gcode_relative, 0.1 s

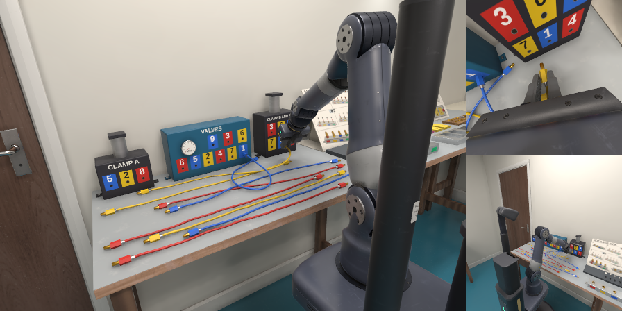R 562 -139 72, 64 -12 -76, -18 -98 0, 15. Base. Camera -254 509 398, 85 -42 -33, -47 -88 -7

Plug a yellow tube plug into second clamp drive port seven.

G91 G1 X8.0 Y3.2 Z-5.2 A0.0 B0.1 C2.5 S0.0
